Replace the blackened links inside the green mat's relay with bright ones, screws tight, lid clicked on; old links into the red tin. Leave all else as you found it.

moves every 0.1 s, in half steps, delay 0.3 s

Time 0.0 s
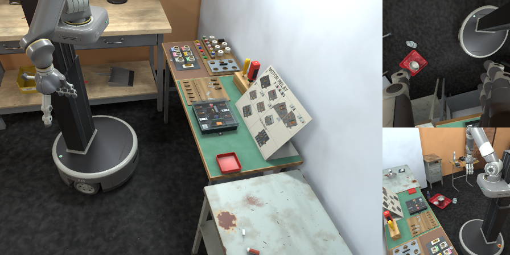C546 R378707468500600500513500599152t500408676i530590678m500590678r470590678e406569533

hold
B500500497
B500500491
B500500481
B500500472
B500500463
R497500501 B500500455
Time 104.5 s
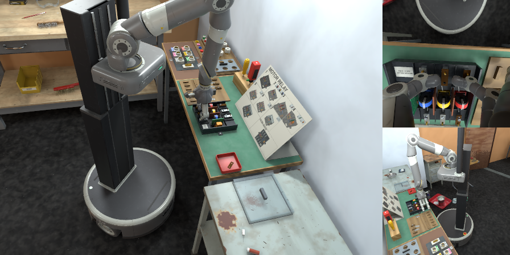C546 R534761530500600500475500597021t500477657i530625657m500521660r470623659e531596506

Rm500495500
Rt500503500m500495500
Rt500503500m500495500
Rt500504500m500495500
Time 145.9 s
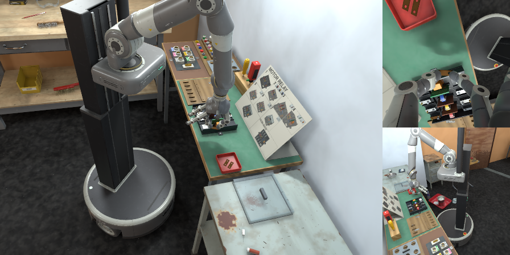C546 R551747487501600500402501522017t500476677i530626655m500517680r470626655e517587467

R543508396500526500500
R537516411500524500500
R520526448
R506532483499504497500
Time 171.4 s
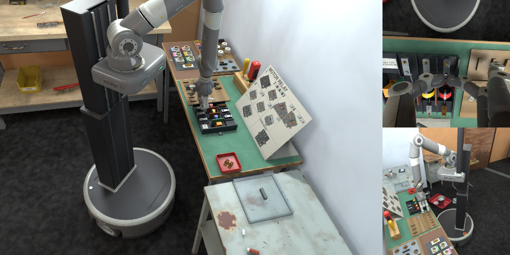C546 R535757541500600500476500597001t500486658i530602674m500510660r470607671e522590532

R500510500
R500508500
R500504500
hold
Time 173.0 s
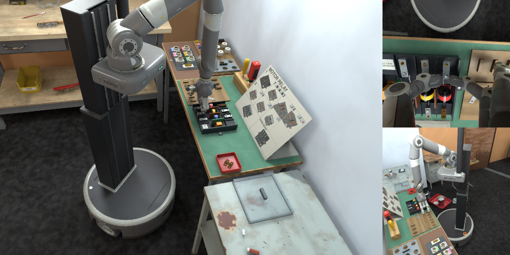C546 R535759541500600500475500597012t500481658i530611668m500516660r470614666e523592533

R504456500500506500500i500507494r500507494
R521444504500528500500
R545452510497562501500r500503497
R561466516499586502500
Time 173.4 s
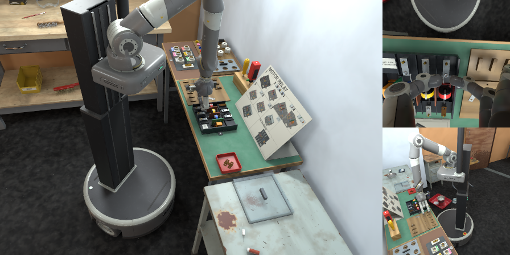C546 R536755542500600500477500597013t500481658i530622660m500517660r470622660e521588530

R569474520499594502500
R570478518499594502500r500504497
R568478517500594500500
R565480518500590500500r500503497
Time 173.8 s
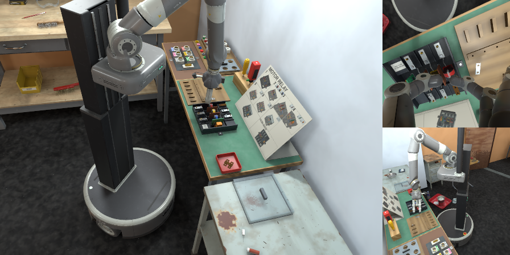C546 R548746544500600499536501593013t500481658i530624657m500517660r470622660e519584527

R561480516499584502500r500501499
R550484512499568502500
R536490509500546500500
R520494506501526498500
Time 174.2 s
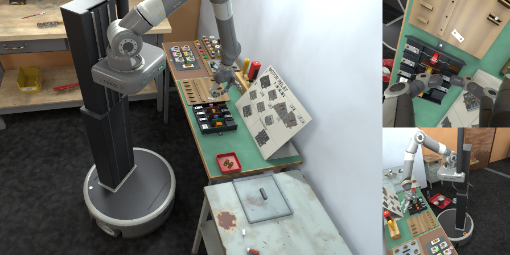C546 R564741549498600499591502541013t500481658i530625657m500517660r470625657e519586531

hold
hold
hold
hold
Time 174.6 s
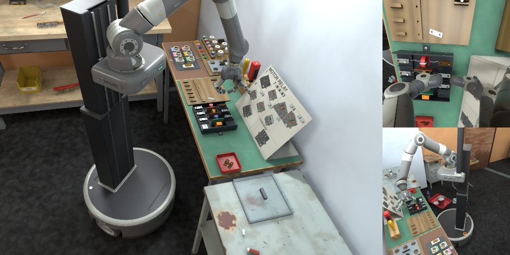C546 R568740550498600500597502525013t500481658i530625657m500517660r470625657e519587533

Rt500503504i500496503m500497501r500493506
Ri500493506
Rt500503504m500497501r500493506
Rt500503504i500493505m500497501r500493505
Rt500502503i500493505m500497501r500493505
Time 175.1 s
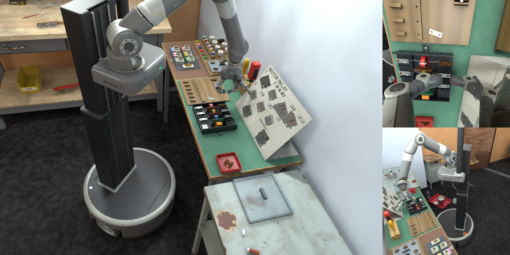C546 R568740550498600500597502525011t500481660i530622659m500516661r470622659e519587533

Rt500501502i500493505m500497501r500493505
Rt500500502i500493505m500497501r500493505
Ri500493505m500497501r500493505
Ri500493505m500498501r500493505
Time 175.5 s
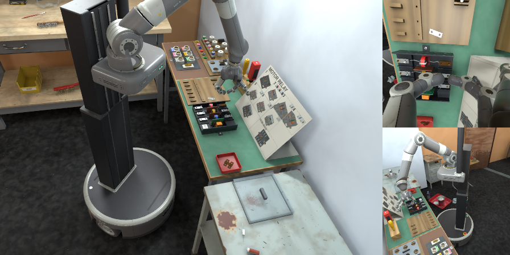C546 R568740550498600500597502525005t500484664i530614666m500512662r470614666e519587533

Ri500494504m500500502r500493504
Ri500497502r500496502
Ri500499500m500501502
R500502500t500497504i500496502m500505506r500493503
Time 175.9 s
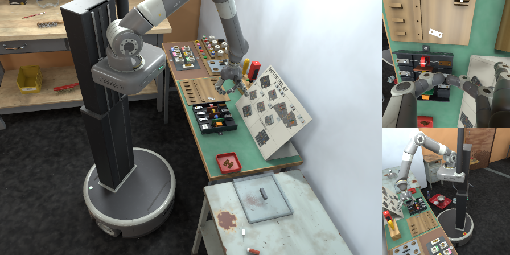C546 R568740550498600500597502525002t500484666i530606671m500510664r470606671e519587533

R501518498i500495502r500492503
R501536498i500493503m500505505r500492503
R500542500i500494502m500506505r500492502
R500540500i500494502m500506505r500492502
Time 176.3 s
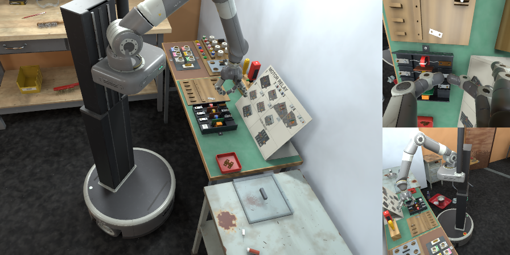C546 R568743549498600500597502525010t500481669i530600674m500515670r470596676e520588533

R498536499t500498501i500493502m500506505r500492502
R498532499t500493504i500493502m500506504r500492501
R500522500i500493501m500504503r500492501
R500514500i500493501r500492501
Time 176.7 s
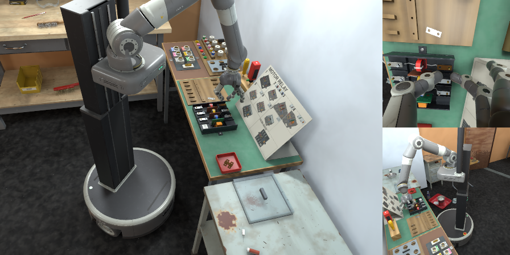C546 R568751549498600500597502525019t500480671i530592677m500522676r470587678e524595534

R500508500i500493501r500492500
R500506500t500499501i500492501r500492500
R500506500i500492501r500492500
R500506500i500492500r500492499
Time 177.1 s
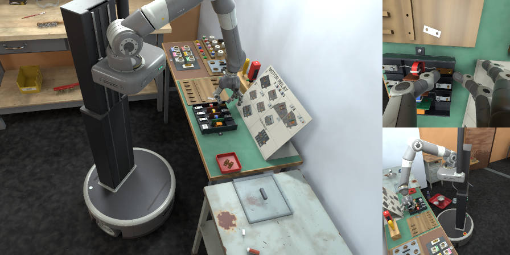C546 R568755550498600500597502525028t500473675i530583678m500525678r470576679e525598535

R500506500i500492500
R498506499i500493499
Ri500493499r500499500
hold
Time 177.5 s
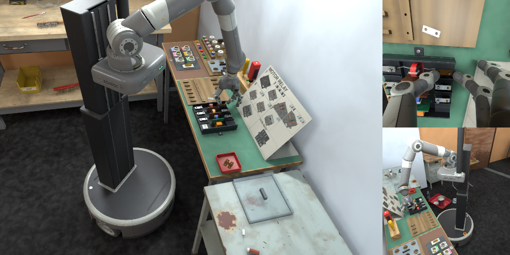C546 R568756550498600500597502525029t500473676i530574679m500525678r470567678e526599535

hold
Rt500504500m500492500
hold
Rt500504500
hold
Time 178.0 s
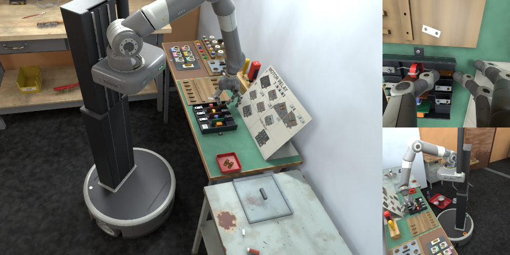C546 R568756550498600500597502525029t500473676i530567678m500525678r470567678e526599535

Rm500496499
Rm500495499
Rt500501500m500493498
Rt500502500m500492498
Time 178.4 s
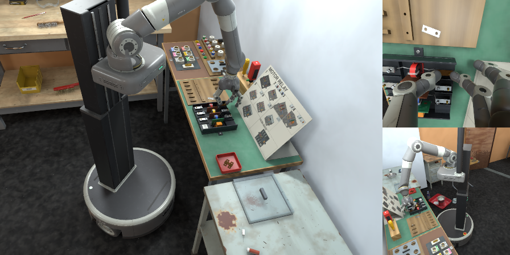C546 R568756550498600500597502525018t500476676i530567678m500517679r470567678e526599535

Rt500503499m500491497
Rt500504499
Rt500505498m500491496
Rt500506498m500490496
Rt500507497m500490495
R500496500t500508497m500489495
R500490500t500509496m500488494
R501484498m500487494
R501478498t500510496m500486494
R500466496m500484494
R499458484498496499500t500511497m500483494
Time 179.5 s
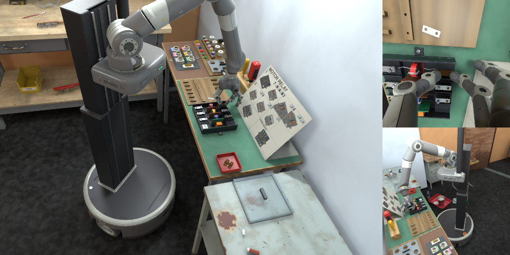C546 R568754550498600500597502525018t500477676i530567678m500518678r470567678e525598535

R500470444498486499500m500481494
R501488402500478500500t500512497
R503498377502474501500
R500500374502472501500
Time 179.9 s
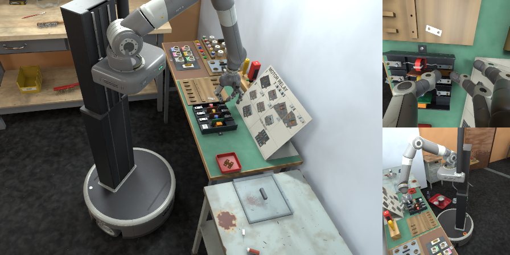C546 R567747544499600499595501530018t500477676i530567678m500518678r470567678e523591531

R499500376500472500500
R498500377500472500500e506494415
R500500374500472500500e502498413
R500500374500472500500e497500406
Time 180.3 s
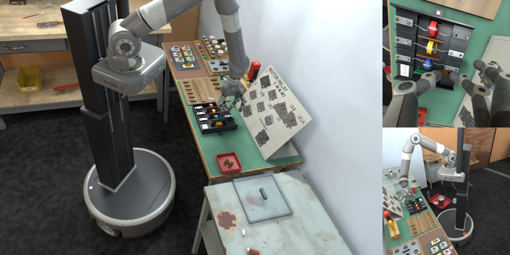C546 R568747520499600500588501547017t500477676i530567678m500518679r470567678e526588510

R500500374500470500500e492502401
R500500374498472499500
R499500376500472500500
R500500378500472500500
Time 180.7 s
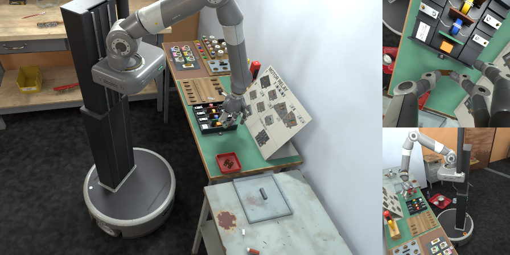C546 R567747492499600500575501566017t500477676i530567678m500518679r470567678e525588489

R502504384501474498500
R501512399501478498500
R499524441498486499500
R501532480
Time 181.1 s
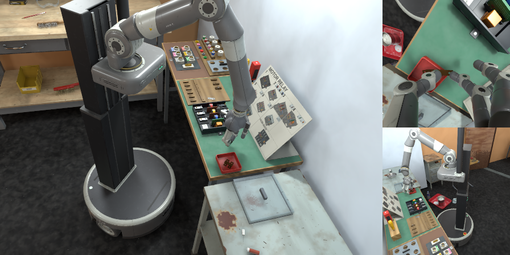C546 R567747464500600500558500581017t500477676i530567678m500518679r470567678e521591468

R500522500
hold
hold
hold
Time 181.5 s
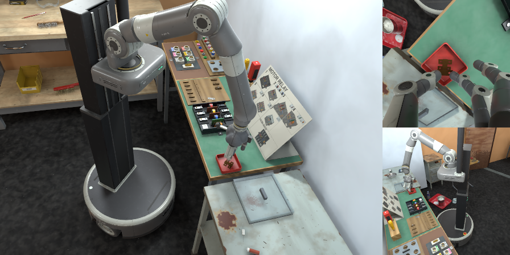C546 R567753453500600500551500586017t500477676i530567678m500518679r470566678e521596462

hold
hold
R500522500
R500542500502498501500
